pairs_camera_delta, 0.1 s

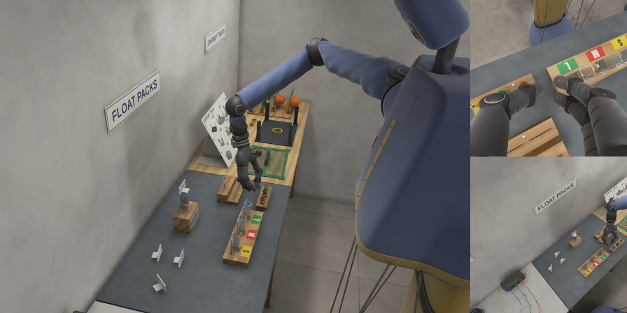R 82 128 1718, 26 96 13, -68 27 -68, 14, tips 0 -19 177, 15 17 178, -15 18 178. Base. Camera 1103, 3 -87 -50

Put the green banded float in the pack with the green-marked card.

position x=+7 y=-4 z=+15 rotation rx=+3.9 ry=-13.3 rz=-3.8 thumb thumb_x=+0 thumb_y=+0 thumb_z=+0 index index_x=+0 index_y=+0 index_z=+0 middle middle_x=+0 middle_y=+0 middle_z=+0 | base forward=+0 left=+0 turn_left=+0.0
